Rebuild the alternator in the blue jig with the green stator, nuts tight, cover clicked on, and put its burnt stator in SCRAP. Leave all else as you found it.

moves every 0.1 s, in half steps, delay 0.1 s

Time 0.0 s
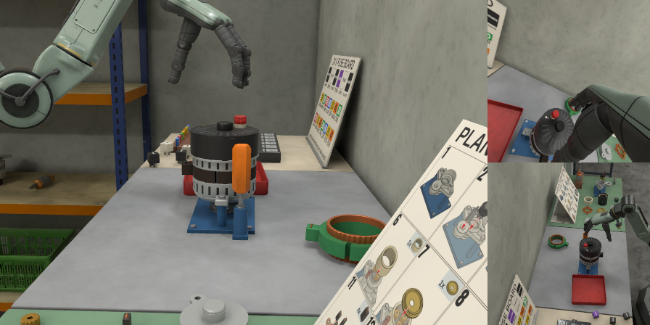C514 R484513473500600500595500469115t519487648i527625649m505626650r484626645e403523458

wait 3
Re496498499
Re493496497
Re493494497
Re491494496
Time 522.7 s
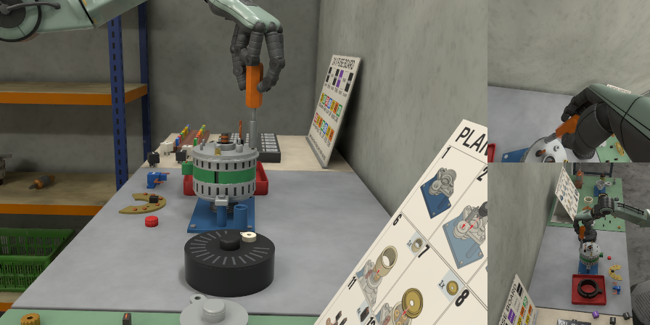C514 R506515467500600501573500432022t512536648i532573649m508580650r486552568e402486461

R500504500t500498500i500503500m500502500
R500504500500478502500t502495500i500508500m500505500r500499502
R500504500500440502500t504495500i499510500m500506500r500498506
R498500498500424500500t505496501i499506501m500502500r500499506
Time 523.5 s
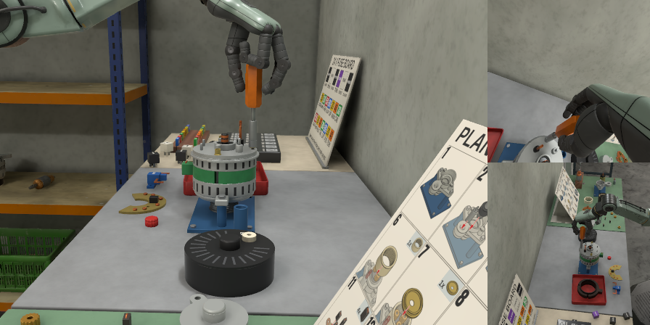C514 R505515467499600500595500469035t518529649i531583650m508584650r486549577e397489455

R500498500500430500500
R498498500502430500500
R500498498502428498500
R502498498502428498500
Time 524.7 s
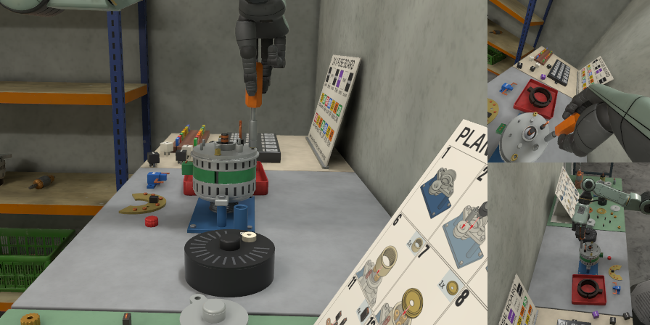C514 R505516467500600500517500599028t519532649i531579650m508580650r486548580e421474442

R498498500502498500500t500498500i500499500m500495500
R498498500500542500500t501503499i499497499m500499500
R498498500500570500500t502512497i499495498m500498498r500500498
R498500500500580500500t502519495i499492497m500496497r500500496
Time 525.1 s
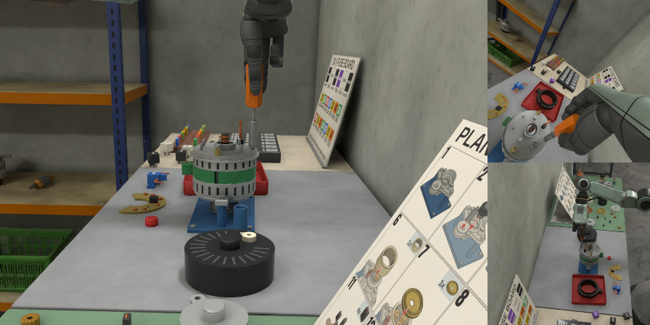C514 R506515467500600500514500599024t519533649i531577650m508575650r486548580e422473442

R500500500500582500500t502519495i499490497m500493497
R500498502500580500500r500500496
R500498502500578498500r500500497
R500498500498576498500t504516495r500500497
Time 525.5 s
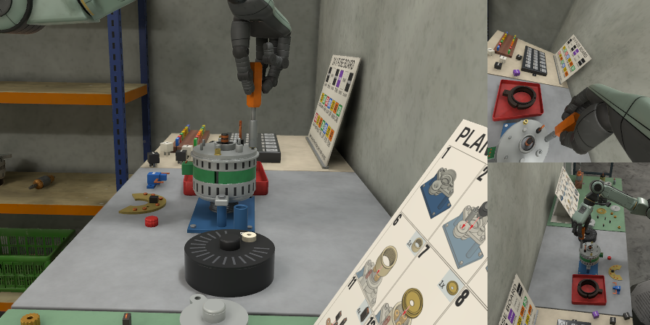C514 R505515467499600500568501574020t518537648i532577650m508575649r486548575e407484444

R500498500498574500500r500501497
R502498500500572500500
R502498502498570498500i498489497r500501497
R500498502498570498500
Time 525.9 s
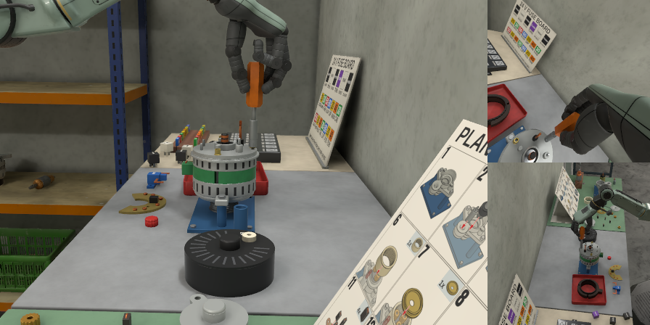C514 R506515466499600501597501526020t518537648i532577650m508575649r486549571e398489449

R500498500498570500500t505516496r500501497
R502498500498570500500
R502498502498572500500
R502498502498574500500t504515496i498490497m499494498r500501499
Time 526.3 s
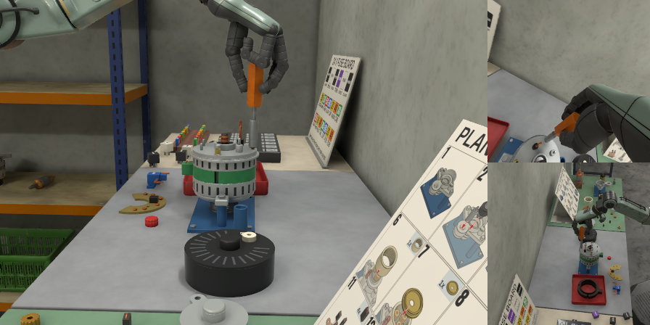C514 R505515466500600501596500473020t518537648i532577650m508575649r486550568e397489455

R502500500498576500500t502507498i499496499m500497499r500501500
R502498500498578502500t500499500i501500500m501500500r500500501
R500498500498558502500i500501500m500501500r500499501
R500498500498528500500m500501500
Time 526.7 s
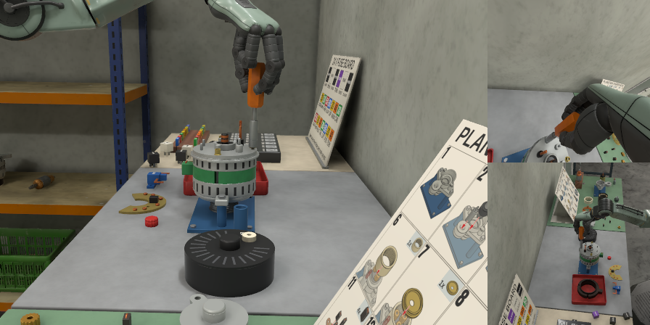C514 R506515466500600501566500425021t518536648i532577650m509575649r486551568e404485462

R500498500t501500500i499501500m500501500
Rt500498500i500502500m500502500
Rt500494500i500505500m500505500r500499501
Rt501494500m500505500r500499506
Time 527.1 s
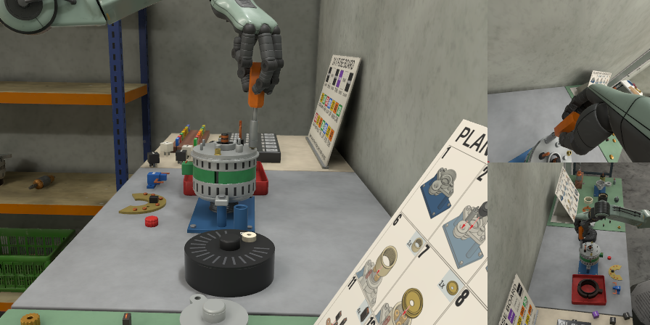C514 R506515466501600500556500417024t518535648i531579651m509577649r486550569e406483464

Rt501497500m500504500r500499507
Rt501499500i499500499r500499507
Rr500499505
hold
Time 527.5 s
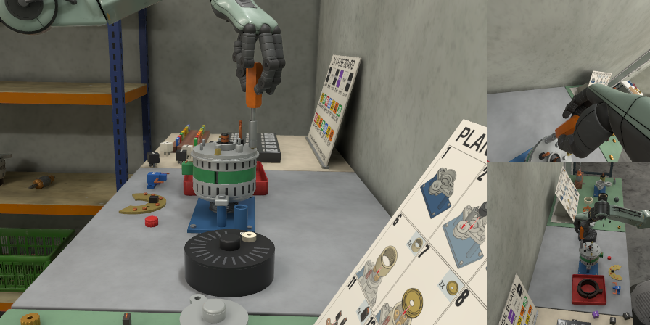C514 R506515467500600500556499417034t519530648i531583650m509582649r486549576e406483464

Rr500500502
hold
hold
hold
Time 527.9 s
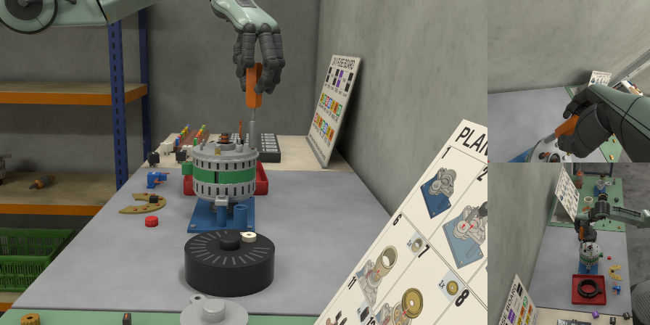C514 R506515467500600500557499418034t519529648i531583650m509583649r486548579e406483464

hold
hold
hold
R500500500502466500500
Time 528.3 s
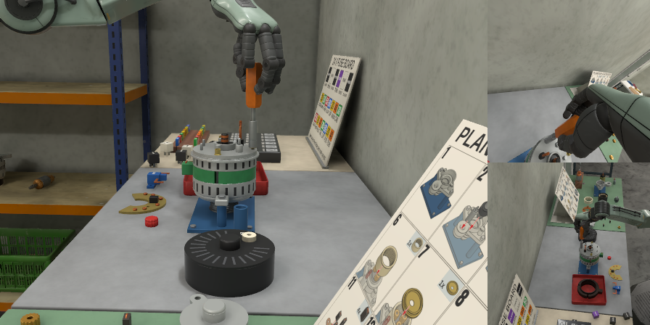C514 R506515466500600500557500418034t519529648i531583650m509583649r486548579e406483464

R500500500502432500500
R498500498500422500500
R498500498500424500500
R498500500500426498500
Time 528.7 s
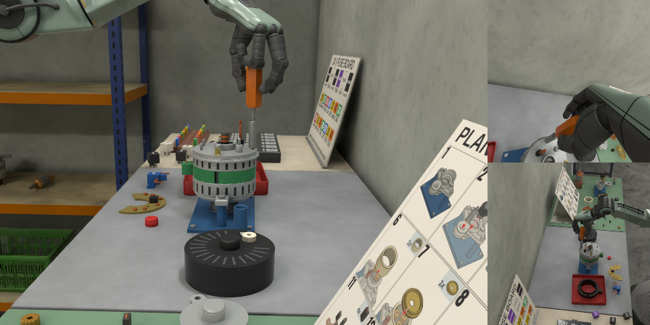C514 R506515467499600500584500446034t519529648i531583650m509583649r486548579e400487459

R500500500500428498500
R500500500500430500500
R500498498502432500500
R500500498502430500500
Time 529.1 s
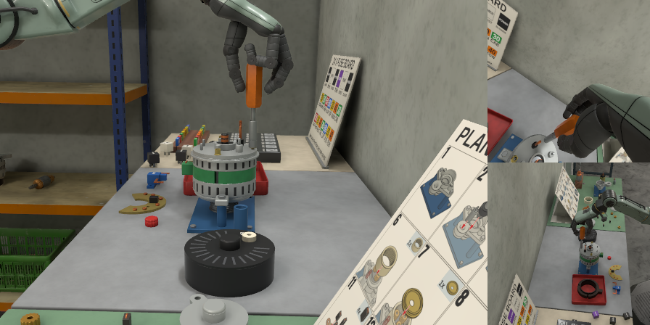C514 R506515467500600499600500498034t519529648i531583650m509583649r486548579e396490452

R500500498502428498500
R500500498502428500500
R500500500502426500500
R502498500502426500500
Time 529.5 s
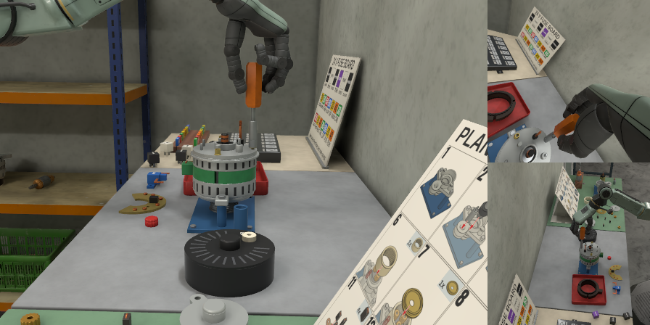C514 R505515467500600499587500550034t519529648i531583650m509583649r486548579e401488447

R500500498500424500500
R500500498500418500500
R500500500502416502500t500503500i500498500m500497500
R500498500502416502500t500507500i500494500m500494500
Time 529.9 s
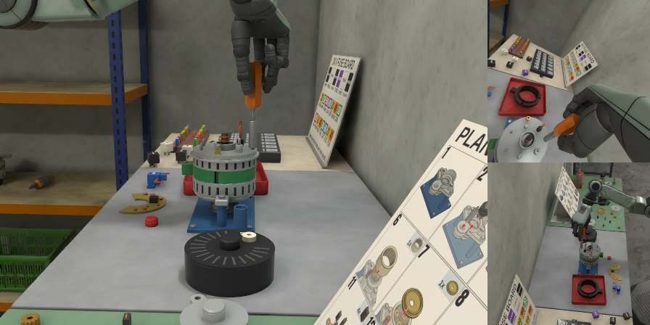C514 R506516466501600499545500590034t519529648i531583650m509583649r486548579e413480443

R500498500500434502500t500509500i500491500m500491500
R500498500500466502500t500504500i500496500m500495500
R498498500500508500500t501500500i500499500m500499500
R498500500500550500500t501507498i499498499m499499499r500500499
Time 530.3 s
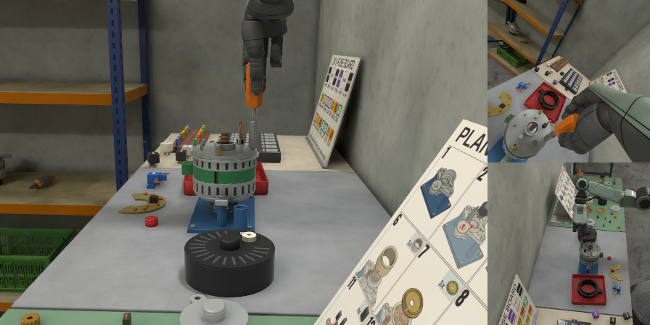C514 R506515467500600500499500600024t519534649i531578650m509576650r486548579e426470442

R498500500500574500500t502514496i499494498m499495498r500500497
R498500500500582500500t502519495i499491498m499493497r500500496
R500498502500582500500t502517495r500500496
R500498502500578498500i499490497m500492497r500500497
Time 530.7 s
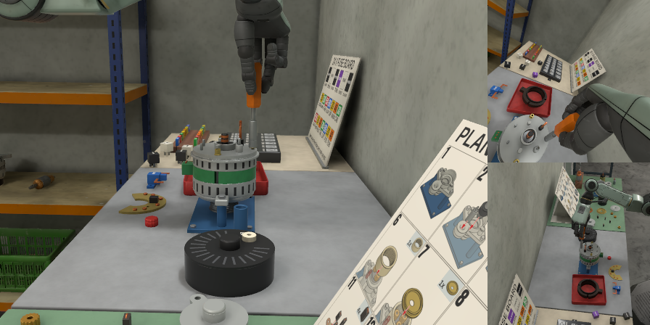C514 R506515466499600500546500589021t519536648i531578650m508575649r486548576e414480443

R500498500500576498500r500500497
R500498500500574500500i498490497r500501497
R500498502498572500500r500501497
R500500502498572500500t503517495r500501497
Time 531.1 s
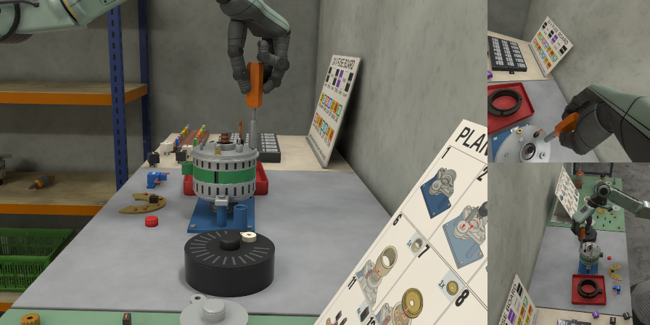C514 R506515466499600501587500549021t518536648i531577650m508575649r486549572e401487447

R500500500498570498500
R500498500498570500500r500501498
R502498502498570500500
R502500502498570500500t502512497i499493498m500495498
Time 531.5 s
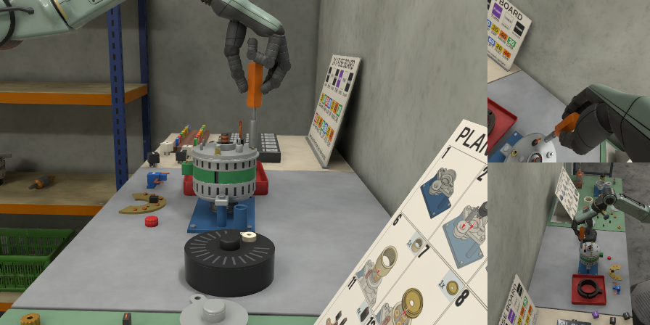C514 R505515466500600501600500497021t518536648i531577650m508575649r486550569e396490452

R502500500498572500500t501503499i500498499m500498499
R500500500498576500500t500499500i500501500m500501500r500499501
R500500502498578502500
R502498502500576502500i500501500m500501500
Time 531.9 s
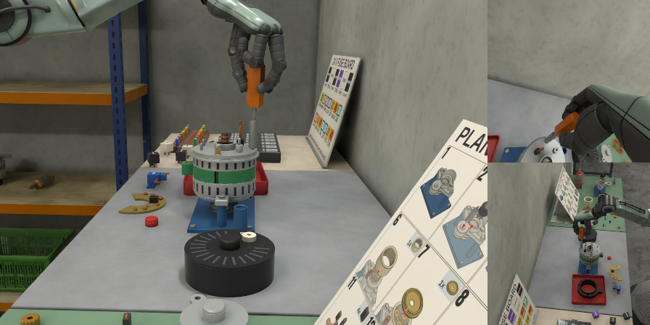C514 R505515466501600501583500445023t518535648i531578650m508576649r486550569e399488458

R502498500498552502500t500499500i500501500m500501500
R500500500498520502500t500497500i500503500m500503500
R498500500500478502500t500495500i500504500m500504500
R498498500500440500500t501497500i500503500m500504500r500500502
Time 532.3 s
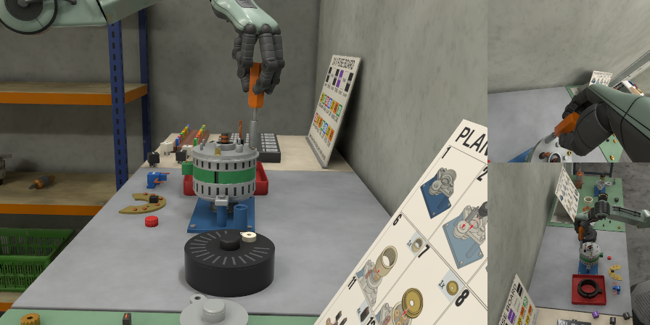C514 R506515467500600500557500418027t518533648i531580650m508578650r486549569e406483463

R498498500500424500500m500503500r500499506
R498500498500422500500m500502500r500499507
R500500498500424500500t501499500r500500506
R502502500500428498500r500500504
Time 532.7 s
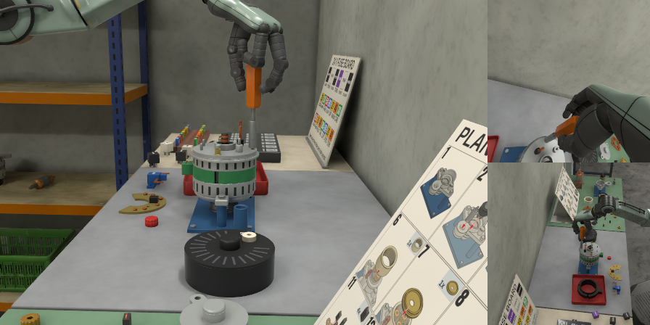C514 R505515467499600500590500455033t519530648i531583650m508582650r486548575e399488457

R500500500502430498500r500500503
R500500500502430500500
R500500500500430500500
R500500500500428500500
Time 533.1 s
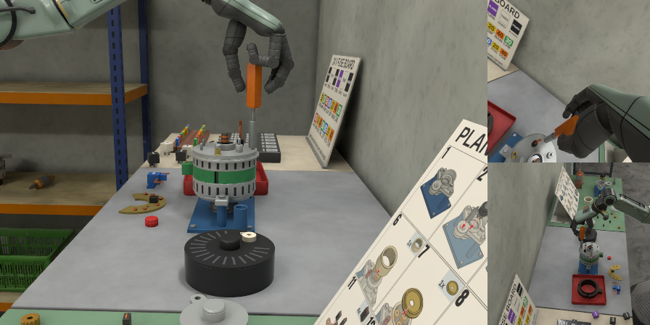C514 R506515467500600500600500508034t520529648i531583650m508583650r486548579e397489451

R500498498502426500500
R500500498502426500500
R502500498502426500500
R500500500502422500500
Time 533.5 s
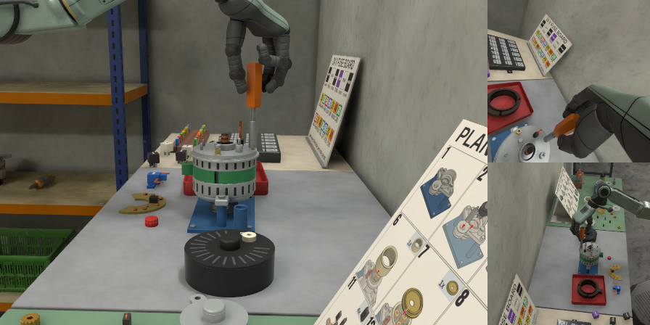C514 R506515467500600499581500559034t520529648i531583650m508583650r486548580e403487446

R500498500502420500500
R500500500500418502500t500502500i499497500m500498500
R500500500500416502500t500505500i499494500m500494500
R500498500502428502500t500509500i500491500m500491500
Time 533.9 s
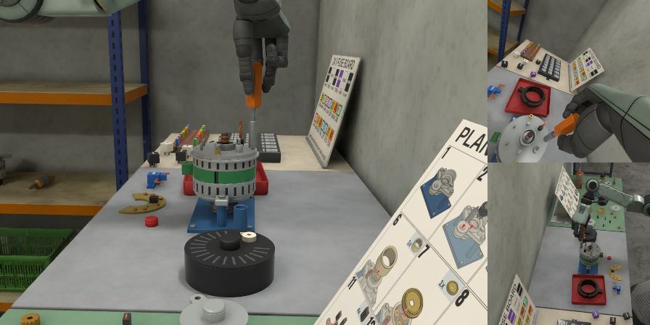C514 R506516467500600499533500594034t520530648i531582650m508582650r486548580e417478442

R500496500502460500500t500508500i500495500m500495500
R500498500500498500500t500498500i500499500m500496500
R498500500500540502500t500504499i499497499m500498499r500500499
R498500500500570500500t501511497i499494498m500495498r500500497
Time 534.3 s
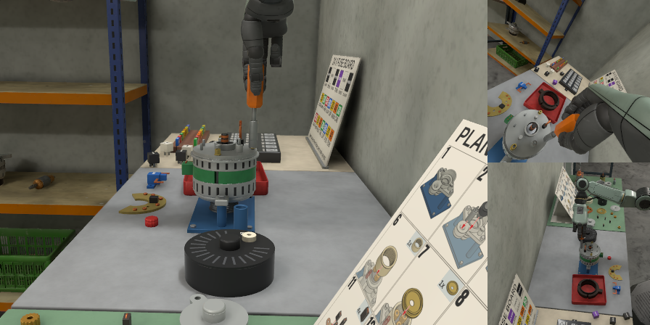C514 R506515467500600500502500600023t519534649i531577650m508576650r486548580e425471442

R498498500500582500500t502519495i499492498m500494497r500500496
R498498500500584500500t502517495i499492498m499493497r500500496
R500500502500580498500t502517495i499491497m499491496r500500497
R500500502500576498500i499490497r500500497
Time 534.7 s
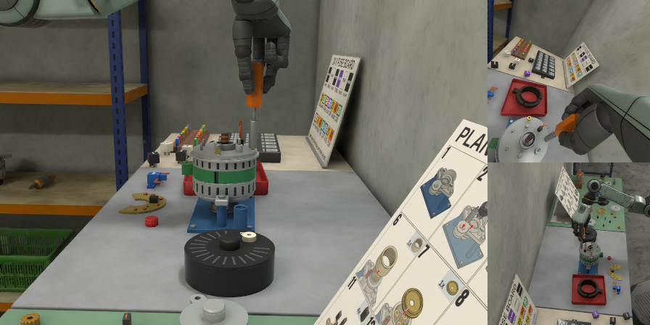C514 R506515466499600500557500582020t520536648i531576650m508575650r486548575e411482443

R500498500498574500500r500501497
R500498500498572500500m500491497r500501497
R502498500498572498500r500501497
R502500500498570498500
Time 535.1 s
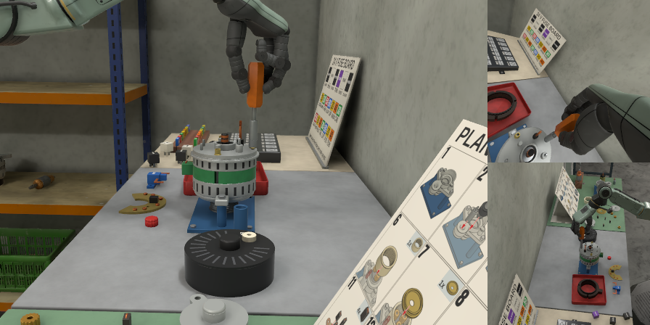C514 R505515466499600500592501539020t520536648i531575650m508575649r486549572e400488448

R500500502500570500500r500501497
R500498502500570500500
R500500500498570500500
R502500500498572502500r500501499
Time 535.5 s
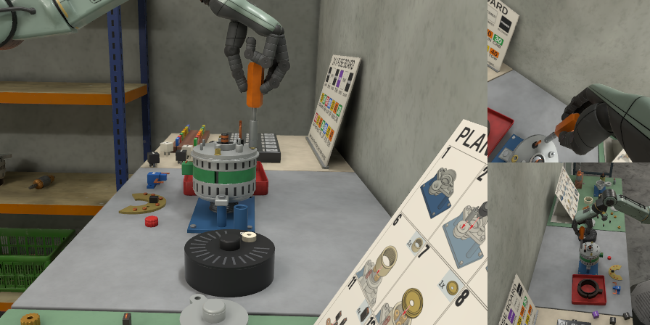C514 R505515467500600501599500486020t520536648i531575650m508575650r486550568e396490453

R502500502498574502500t502515496i498492498m499492497
R500500502498576500500t501507498i499497499m500496498
R500498502498578500500t500499500i501500500m501500500r500499501
R500498500498558502500i501500500m500501500
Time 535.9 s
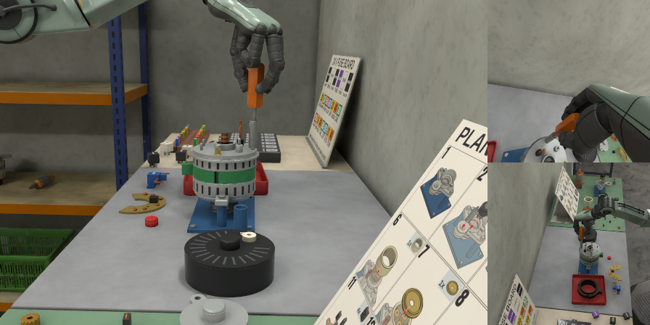C514 R506515467501600501576500435021t520535648i531575650m508575650r486551567e401486460

R502500500498526502500i500501500m500501500
R500500500t501500500m500501500
Rt500499500i499502500m500502500
Rt500495500i500507500m500507500r500500501
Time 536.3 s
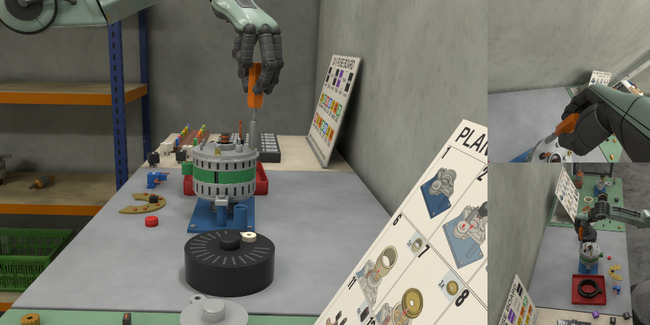C514 R506515467501600500556500417024t519534648i532576650m509577650r486550568e406483463

Rt500495500i500507500r500499506
Rt500497500i500504500m500504500r500499506
Rr500499507
Rr500499506
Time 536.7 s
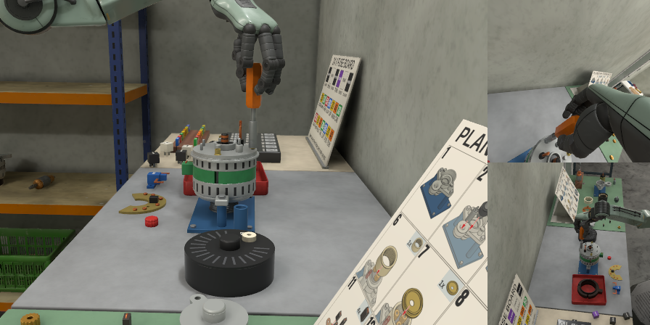C514 R506515467500600500557500418035t519529649i531583650m509583650r486549573e406483464

hold
hold
Rr500500501
hold
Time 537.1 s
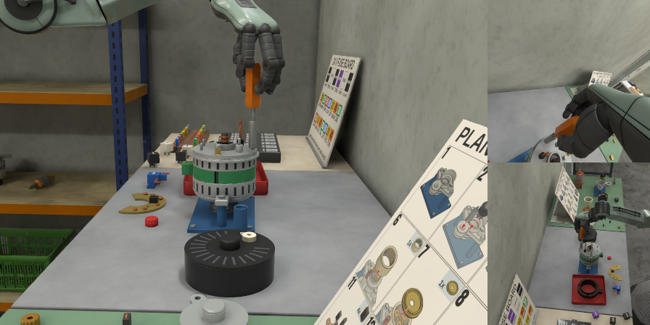C514 R506515467500600500557500418035t519529649i531583650m509583650r486548579e406483464

hold
hold
hold
hold
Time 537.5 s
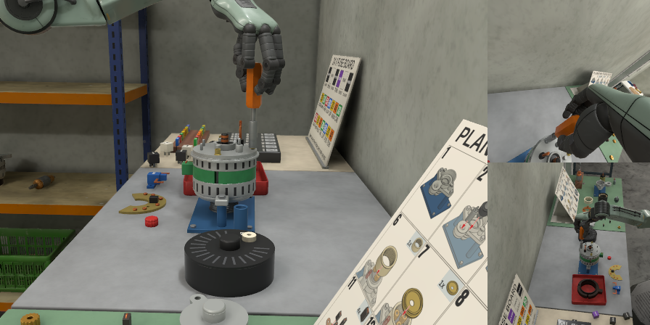C514 R506515467500600500557500418035t519529649i531583650m509583650r486548579e406483464

hold
hold
hold
hold
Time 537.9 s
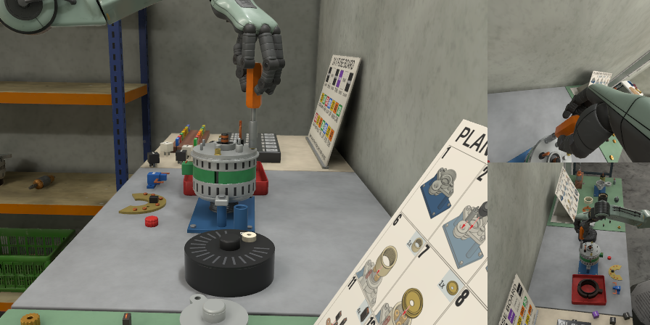C514 R506515467500600500557500418035t519529649i531583650m509583650r486548579e406483464

hold
hold
hold
R500500500500466500500
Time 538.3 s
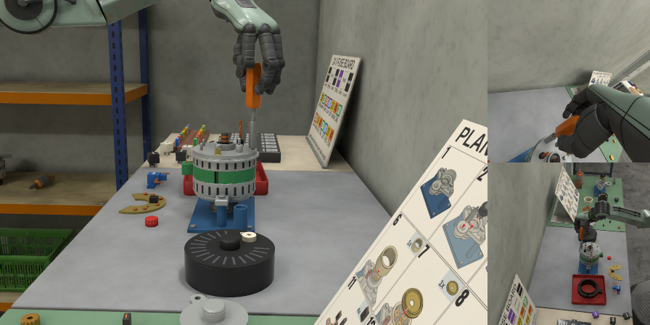C514 R506515467500600500557500418035t519529649i531583650m509583650r486548579e406483464

R500500500502434500500
R498500498502424500500
R498498498500422500500
R498500498500426498500
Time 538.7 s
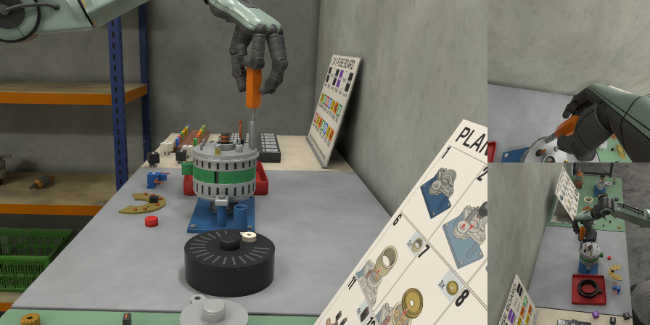C514 R506515467499600500584501445035t519529649i531583650m509583650r486548579e400487459

R500500500500428498500
R500500500500430500500
R500498498502430500500
R500500498502430500500
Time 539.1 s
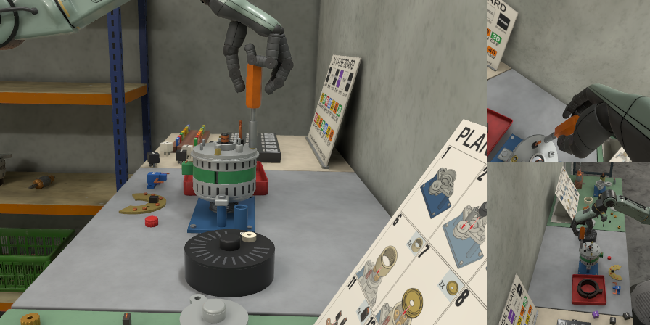C514 R506515467500600499600500497035t519529649i531583650m509583650r486548579e396490452

R500500498502430498500
R500500500502428500500
R500500500502426500500
R502498498502424500500
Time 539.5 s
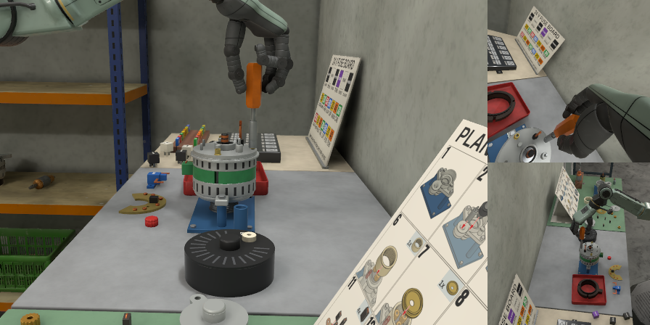C514 R505515467500600499587500549035t519529649i531583650m509583650r486548579e401488447

R500500498500422500500
R500500500500420500500
R500500498502418502500t500503500i500496500m500496500
R500498500502416502500t500507500i500494500m500492500
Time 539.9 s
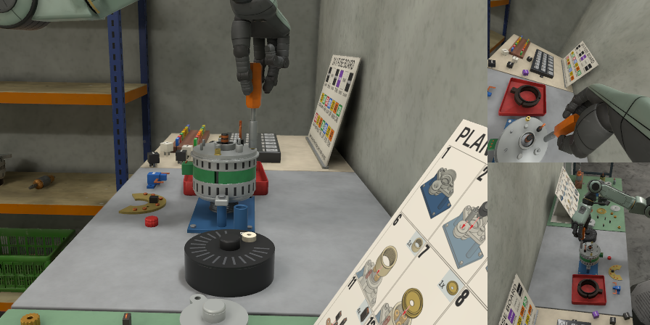C514 R506516467501600499545500589035t519529649i531583650m509583650r486548579e413480443

R500498500502434500500t500509500i500494500m500494500
R500498500500466500500t500504500i500494500m500494500
R498498500500508502500t500499500i499498500m500499500
R498500500500548502500t500505498i499496498m499497498r500500499
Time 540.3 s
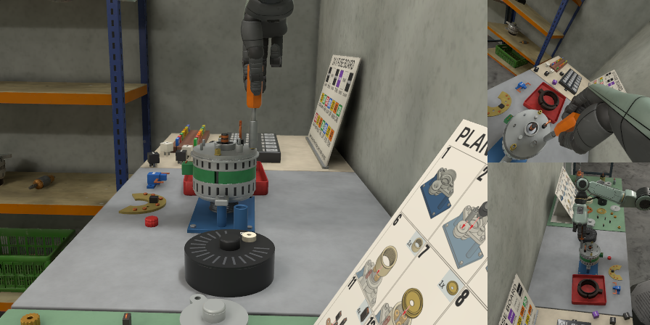C514 R506515467501600500500500600022t519535649i531577651m509576650r486548579e426470442

R498500500500574500500t501514496i499494498m499494497r500500496
R498498500500582500500t502518495i499492498m499493497
R500498502500582500500i499492498r500500496
R500498502500580498500i498490497m500493497r500500497
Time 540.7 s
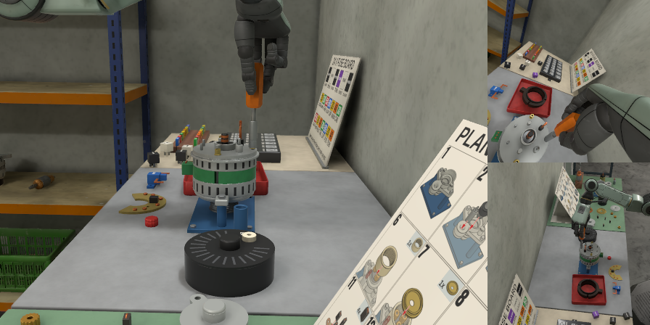C514 R506515466499600500546500589020t519537648i531576650m508574649r486548576e414480443

R500498502498576498500r500500497
R500498500498574500500r500501497
R500498500500574500500i499490497r500501497
R500500500500572498500
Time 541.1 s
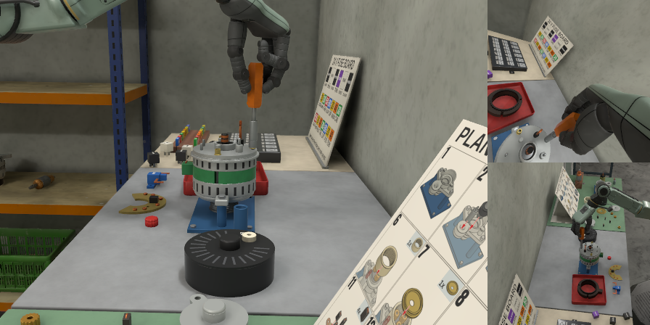C514 R506515466499600500587501549019t519537648i530576650m508574649r486549572e401487447

R500500502498570498500m500493498r500501497
R500498502498568500500
R502498500498570500500
R502500500498570500500t501511497i499493498m500495498r500501499
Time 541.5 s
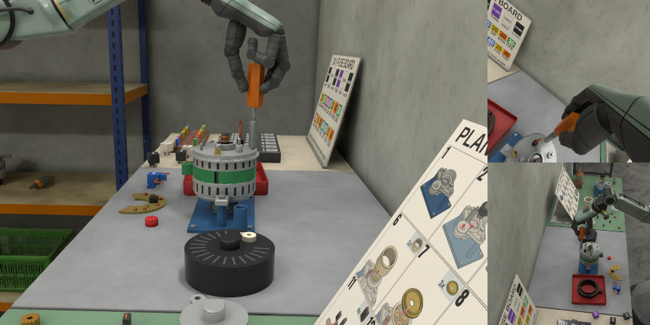C514 R505515467500600501600500497019t519537648i531576650m508574649r486550569e396490452

R500500502498572502500t500503499i500498499m500499499r500500501
R500498502498574502500t500499500i500501500m500501500
R502500502498576500500
R502500502498578500500i500501500m500501500
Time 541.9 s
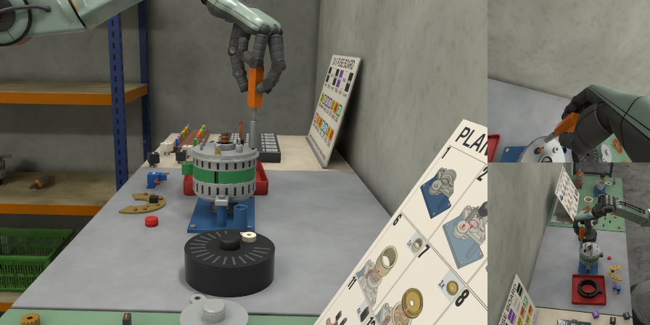C514 R505515466500600501584500445021t519535648i532577650m508574649r486550569e400487458

R500498500498554502500t500499500i500501500m500501500
R500498500t500497500i500504500m500504500
R500500500500476502500t501494500i499505500m500507500r500499503
R498500500500440500500r500499506
